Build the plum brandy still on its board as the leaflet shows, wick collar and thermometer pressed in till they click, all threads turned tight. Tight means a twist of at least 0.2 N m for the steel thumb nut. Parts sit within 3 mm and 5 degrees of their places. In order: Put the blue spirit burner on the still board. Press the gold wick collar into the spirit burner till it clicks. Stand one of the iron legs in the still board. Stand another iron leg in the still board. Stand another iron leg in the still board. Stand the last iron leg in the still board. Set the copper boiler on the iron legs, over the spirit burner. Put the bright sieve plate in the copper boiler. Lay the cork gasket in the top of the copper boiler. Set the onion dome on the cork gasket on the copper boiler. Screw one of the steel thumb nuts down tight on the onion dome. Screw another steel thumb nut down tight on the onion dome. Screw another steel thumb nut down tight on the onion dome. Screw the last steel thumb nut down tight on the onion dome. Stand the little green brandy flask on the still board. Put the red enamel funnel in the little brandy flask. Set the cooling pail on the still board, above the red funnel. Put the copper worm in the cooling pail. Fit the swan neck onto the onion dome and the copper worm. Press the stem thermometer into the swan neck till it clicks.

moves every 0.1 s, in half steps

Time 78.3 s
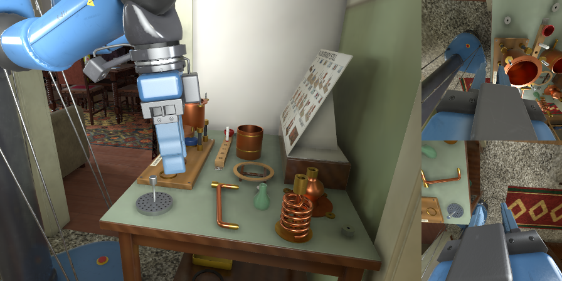C521 R487546344513599501506500400034e411507381 L459544507503600499593497464027e382509498

R468528590502500486500 L443514583502524502500
R468530590502500486500 L446534579502524502500
R468530590502500488500 L456556568502524500500
R468530590500500488500 L464576555504524501500
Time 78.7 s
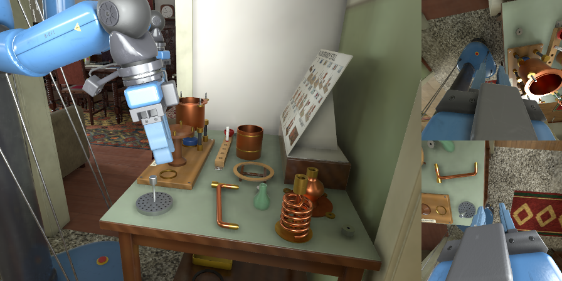C521 R479553364523597501506500400034e392509391 L448551523502600498585497448027e375508493

R471532589502498486500 L472590542504524503500
R471536587502498486500 L479596533502524502500
R471540587502500488500 L486600524502524500500
R472542583502500488500 L489602517502524500500
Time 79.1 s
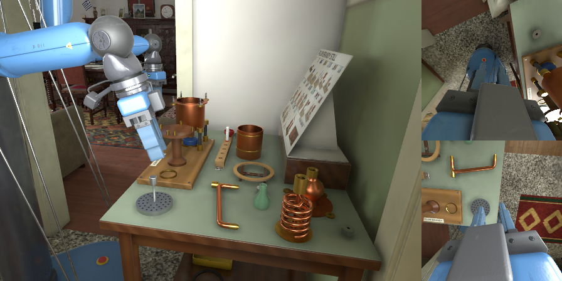C521 R473560383532595502506499400034e375508393 L443572531501600499574499433027e374508491

R475546573502500488500 L492602513502524500500
R479548560501498490500 L495598509502524500500
R486544538501498492500 L495592505502522500500
R493534519501500494500 L497580504502520500500
